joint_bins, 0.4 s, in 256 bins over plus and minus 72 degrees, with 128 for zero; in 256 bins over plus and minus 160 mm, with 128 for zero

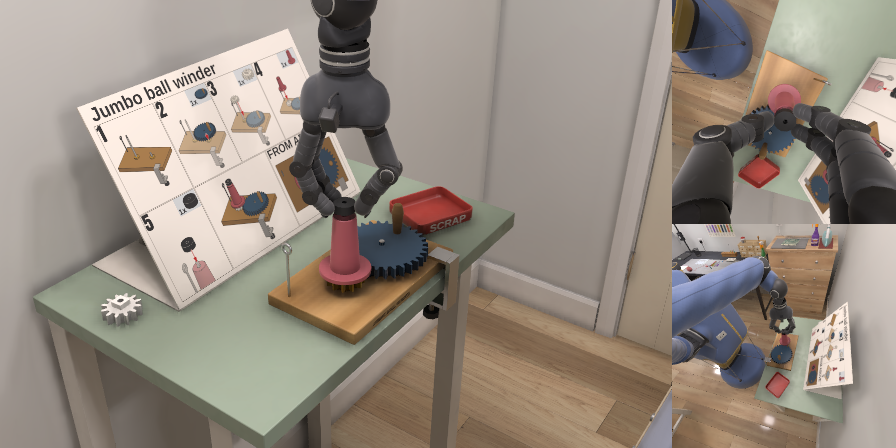R joints 140 17 -104 109 -75 45 155, 588 52 158, 0 0 -100, 89 46 0, 23, tips 0 -24 177, 15 21 178, -15 21 178. Torso joints 319. Base. Camera -44 681 651, 62 -60 -51, -70 -71 -1

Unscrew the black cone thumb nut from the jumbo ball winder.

134 127 121 129 137 131 57 10 128 133 126 128 126 127 128 127 127 127 128 128 128
